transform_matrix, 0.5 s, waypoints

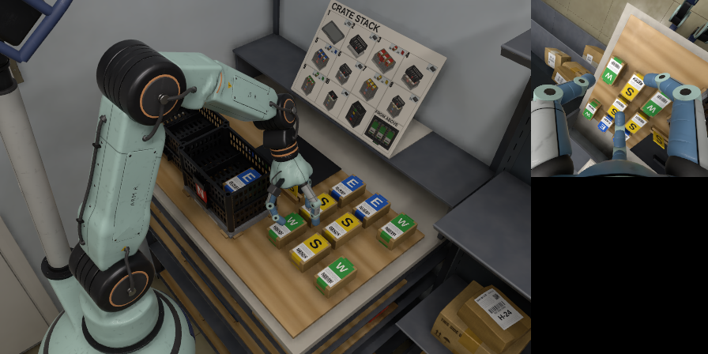R 406 -63 233, 0 -41 -91, -1 91 -41, 78, tips 0 -47 146, 41 23 147, -40 24 147. Base. Camera -100 -584 1091, 43 55 -71, 79 -61 0
matrix: -1.000 -0.007 0.000 0.406 -0.007 0.910 -0.414 -0.063 0.003 -0.413 -0.911 0.233; gripper: 0.078; thumb: 0.000 -0.047 0.146; index: 0.041 0.023 0.147; middle: -0.040 0.024 0.147
base: 0.000 0.000 0.000

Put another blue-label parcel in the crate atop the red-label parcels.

matrix: -1.000 -0.008 0.000 0.459 -0.008 0.943 -0.332 -0.058 0.002 -0.332 -0.943 0.263; gripper: 0.088; thumb: 0.000 -0.052 0.146; index: 0.046 0.026 0.147; middle: -0.045 0.026 0.147
